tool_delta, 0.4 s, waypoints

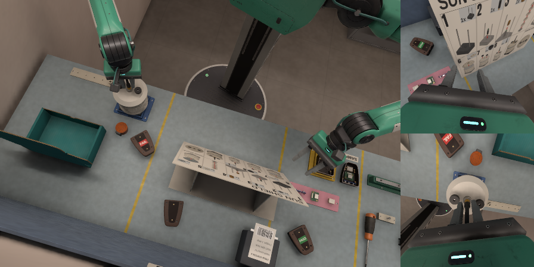R -165 852 461, 1 100 0, -99 1 -10, 20. L 430 827 181, -45 82 -35, -63 -1 78, 50. Base. Camera 1030, 10 94 32, 99 -11 0

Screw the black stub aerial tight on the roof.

R501500500500501395500 L500501500 B500501500
